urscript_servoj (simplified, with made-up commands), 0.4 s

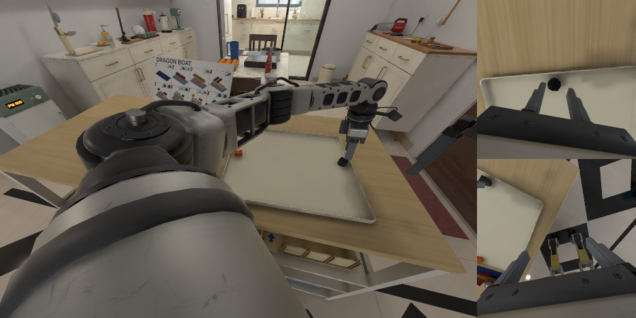R joints 112 9 -88 86 -69 96 -102, 403 26 263, 0 0 -100, 0 -100 0, 110. L joints 79 28 -74 45 84 -82 -42, 622 256 69, 10 -17 -98, -83 -56 1, 41. Torso joints 369. Base. Head 62 44. Camera 79 72 445, 34 63 -70, 88 -47 0
right: servoj([1.9469, 0.1571, -1.5409, 1.4973, -1.2057, 1.6828, -1.7747])
right: rq_move(0)
left: servoj([1.3803, 0.4952, -1.2964, 0.7775, 1.4642, -1.4336, -0.7322])
left: rq_move(159)
set_torso([0.369])
set_base([0.000, 0.000, 0.0000])
set_head([1.0768, 0.7756])

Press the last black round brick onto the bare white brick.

right: servoj([1.9461, 0.1574, -1.5408, 1.4967, -1.2055, 1.6826, -1.7755])
left: servoj([1.3557, 0.4719, -1.2926, 0.7256, 1.4601, -1.3939, -0.8203])
set_base([0.000, 0.000, -0.0005])
set_head([1.0742, 0.7754])
